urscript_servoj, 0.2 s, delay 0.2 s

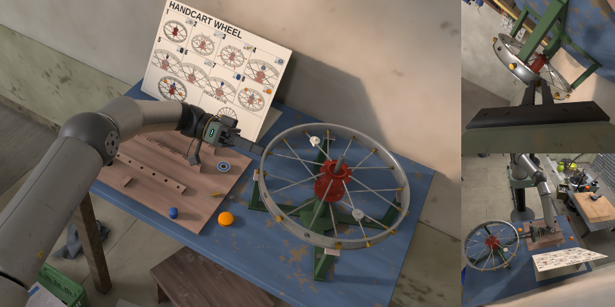R joints -15 83 -15 47 -72 90 86, 723 -110 128, 4 -100 1, 74 2 -67, 12. Torso joints 551. Camera 37 -334 916, 61 26 -75, 48 -87 9
servoj([-0.2665, 1.4481, -0.2546, 0.8206, -1.2551, 1.5691, 1.5008])
rq_move(227)
set_torso([0.551])

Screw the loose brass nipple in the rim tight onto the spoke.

servoj([-0.2634, 1.4514, -0.2522, 0.8105, -1.2515, 1.5752, 1.4776])
rq_move(211)
